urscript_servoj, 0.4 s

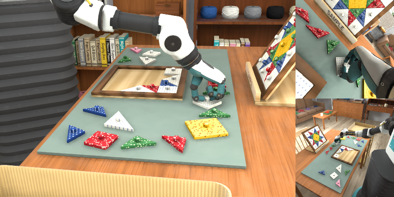R joints 20 46 52 54 -45 -17, 448 -640 14, 0 0 -100, 97 -25 0, 5, tips 17 29 107, 19 56 108, 7 43 74, -10 40 66, -21 39 60. Torso joints 361. Base. Camera -15 -1432 414, 31 87 -39, 94 -34 -3
servoj([0.3423, 0.8053, 0.9122, 0.9386, -0.7846, -0.2907])
rq_move(241)
set_thumb([0.017, 0.029, 0.107])
set_index([0.019, 0.056, 0.108])
set_middle([0.007, 0.043, 0.074])
set_ring([-0.010, 0.040, 0.066])
set_little([-0.021, 0.039, 0.060])
set_torso([0.361])
set_base([0.000, 0.000, 0.0000])

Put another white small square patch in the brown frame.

servoj([0.3376, 0.8081, 0.9191, 0.9386, -0.7879, -0.2855])
rq_move(255)
set_thumb([0.017, 0.034, 0.105])
set_index([0.020, 0.054, 0.106])
set_middle([0.007, 0.043, 0.070])
set_ring([-0.010, 0.040, 0.061])
set_little([-0.021, 0.039, 0.057])
